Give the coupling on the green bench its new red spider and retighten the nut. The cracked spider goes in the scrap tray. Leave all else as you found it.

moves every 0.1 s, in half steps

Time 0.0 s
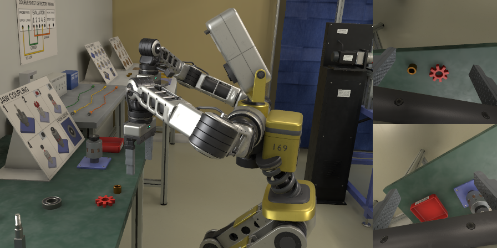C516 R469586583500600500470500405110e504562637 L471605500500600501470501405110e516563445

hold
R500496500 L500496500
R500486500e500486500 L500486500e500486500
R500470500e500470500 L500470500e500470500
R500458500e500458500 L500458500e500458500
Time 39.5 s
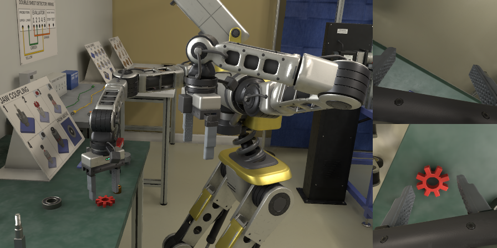C516 R447628498500600500429500430072e450560569 L508574453500600501536501407110e578532438

R502506504500526500500
R502510504500530500500
R500510504500528500500
R500512502500524500500
R502518500500514500500
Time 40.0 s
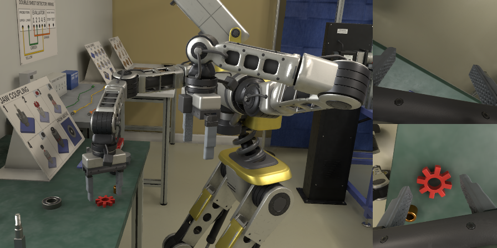C516 R447630499500600500414500450072e450561570 L508574453500600500536501407110e578532438

R502524500
R500516500
R498506500
hold
hold
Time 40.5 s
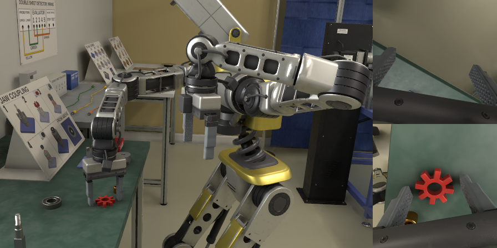C516 R447633499500600500413500451072e450563570 L508574453500600500536501407110e578532438

R500500500500500500460
R500500500500500500460
R500500500500500500460
R500500500500500500490
R500496500500500500490
R502478500500500500490
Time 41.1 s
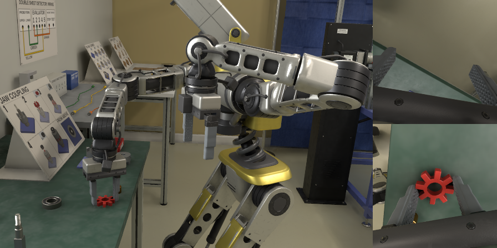C516 R447633499500600500413500451052e450563570 L508574453500600500536501407110e578532438

R500456500
R496440506500494500500
R495430514500488500500
R488428537500484500500
R481432559502480500500
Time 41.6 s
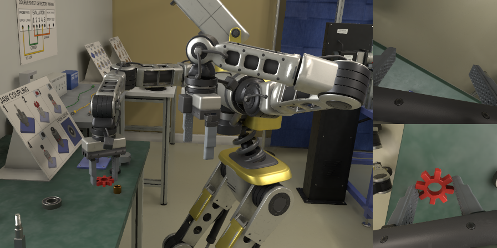C516 R446617503500600499417499445052e447554575 L508574453500600501536501407110e578532438

R476444577502478498500e472460578
R472456586500478498500
R471466592500478500500
R469474594502478500500
R469478594502478500500
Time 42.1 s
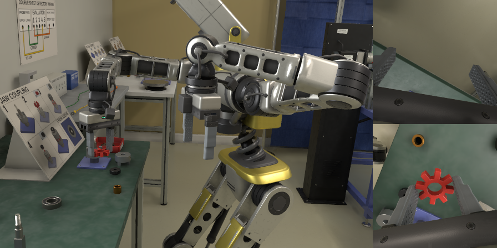C516 R438605526500600499430499429052e440546599 L508574453500600501536501407110e578531437

R469484596502478500500
R469488596500478498500
R469492596500478498500
R469496598502478500500
R469498596502478500500
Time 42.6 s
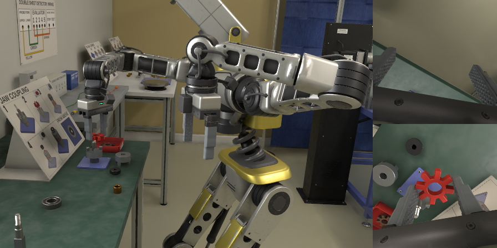C516 R429602553500600500447500415052e441546624 L508574453500600501536501407110e578531437

R471502590500480500500
R476508579500482500500e523500563
R483514557502486500500e518502545
R490516533502490500500
R495510514
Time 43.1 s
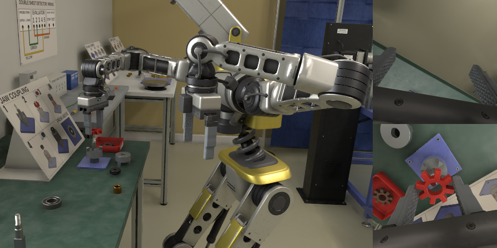C516 R423605571500600500460500408052e446548639 L508574453500600501536501407110e578531438

R498504504500500500500
hold
hold
R500514498
R500528498
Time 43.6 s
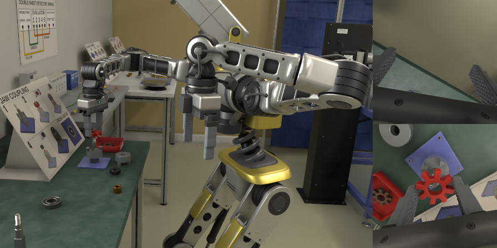C516 R423607571500600500461500408052e446549639 L508574453500600500536501407110e578531438

R500536500
R500538500
R500536500
R500528500
R502516500
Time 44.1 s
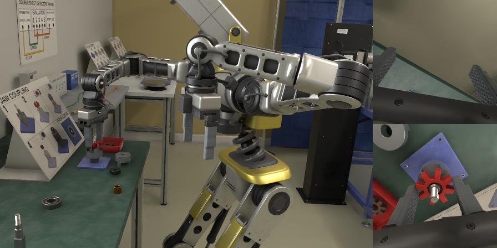C516 R423616571500600500460500408052e446553639 L508574453500600500536501407110e578531438

R500504500
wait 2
R500500500
R500504500
R500510502
R500512502
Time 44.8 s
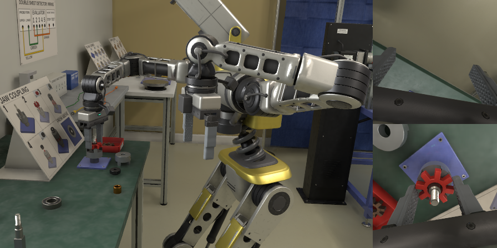C516 R423618571500600500460500408052e446553639 L508574453500600500536501407110e578531438

R500512500
R500512500
R500510500
R500508500
R500506500
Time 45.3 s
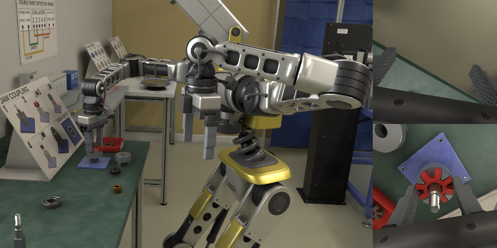C516 R423620571500600500460500408052e446554639 L508574453500600500536501407110e578531438

hold
hold
R500500500500500500520
hold
hold
hold
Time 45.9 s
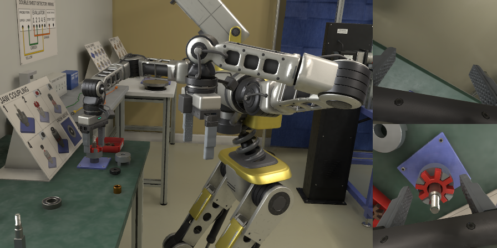C516 R423620571500600500460500408072e446555639 L508574453500600501536501407110e578531438

R500492500
R500472500
R500450500
R500440500
R506444502
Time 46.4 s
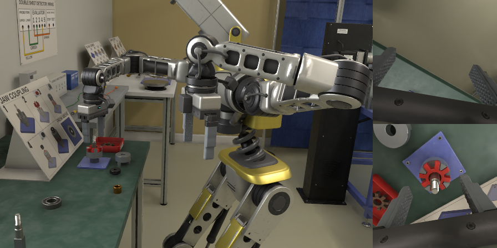C516 R423610571500600500460500408072e446551639 L508574453500600501536501407110e578531438

R522462503
R544482506e509484514
R573506508
R589526512
R587550512
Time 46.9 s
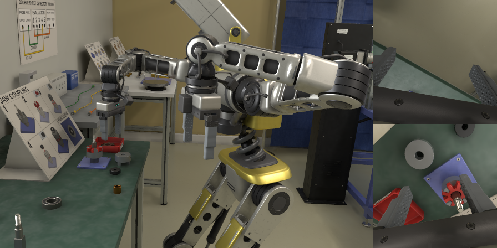C516 R440610574500600500460500408072e449549644 L508574453500600501536501407110e578531438

R571564510
R540560506
R516546501
R504524500
hold
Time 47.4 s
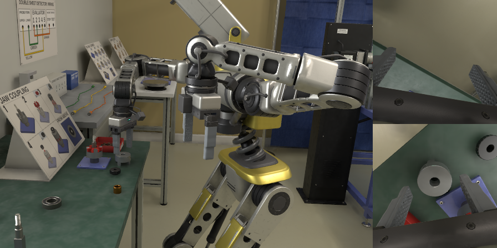C516 R448622575500600500460500408072e450555646 L508574453500600500536501407110e578531438

hold
R500518500
R500536500
R500538500
R500528500
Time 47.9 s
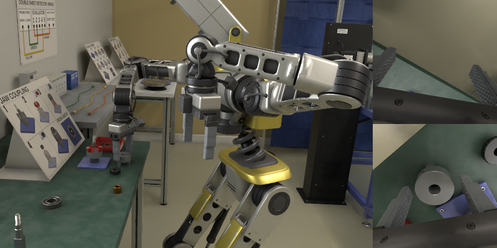C516 R448628575500600500460500408072e449558645 L508574453500600500536501407110e578531438

R500516500
hold
hold
hold
R500500500500500500460
R500500500500500500460
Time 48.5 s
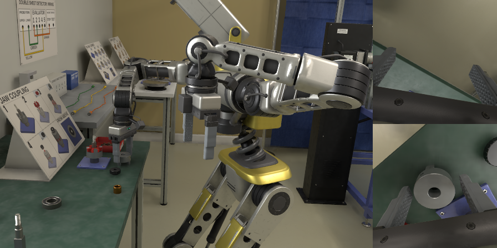C516 R448630575500600500460500408057e449559645 L508574453500600500536501407110e578531438

R500500500500500500460
R500500500500500500490
R500488500500500500490
R500468500500500500490
R500446500e502472508
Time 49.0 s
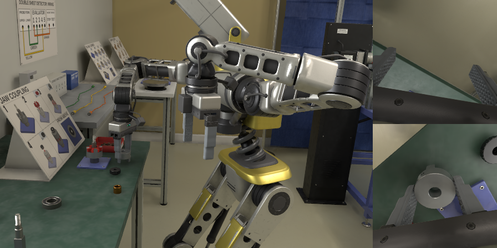C516 R448625575500600500460500408054e449557646 L508574453500600500536501407110e578531438

R500430500e504464506 Le500498500
R500426500
R498430500
R492440498
R488456499
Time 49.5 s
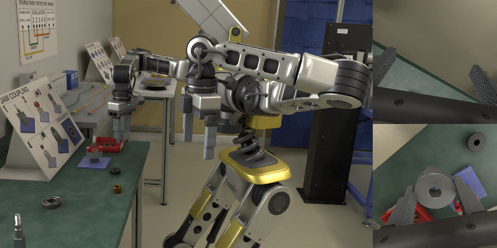C516 R447607575500600500460500408054e450549647 L508574453500600500536501407110e578531438

R470466496
R443466491
R421468488
R413474488
R423488490e487492473
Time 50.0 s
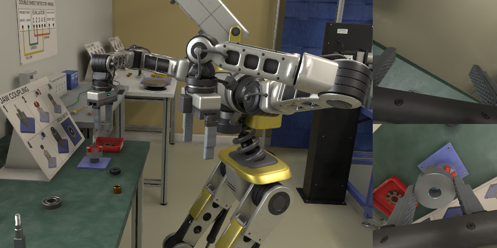C516 R429599572501600500460500408054e448547642 L508574453500600500536501407110e578531438

R446504493e491498482
R468518496e493502486
R486528499
R498524500
R502512500
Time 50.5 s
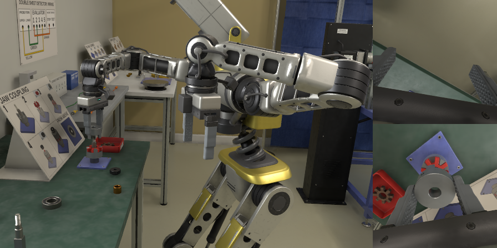C516 R423604571500600500461500408054e446548639 L508574453500600500536501407110e578531438

hold
hold
R500512500
R500526500
R500528500
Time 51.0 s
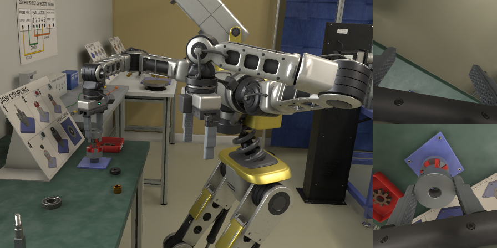C516 R423608571500600500460500408054e446549639 L508574453500600500536501407110e578531438

R500522500
R500514500
hold
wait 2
R500500500
R500506500
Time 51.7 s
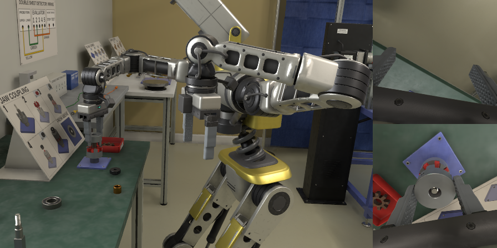C516 R423611571500600500460500408054e446550639 L508574453500600500536501407110e578531438

R500510500
R500510500
R500510500
R500510500
R500510500
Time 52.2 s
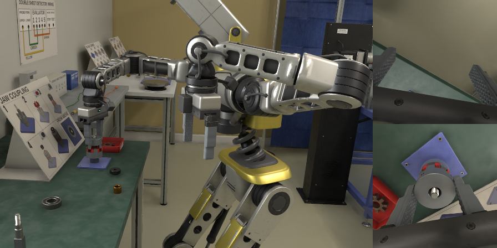C516 R423614571500600500460500408054e446552639 L508574453500600500536501407110e578531438

R500510500
R500512500
R500510500
R500506500
R500502500
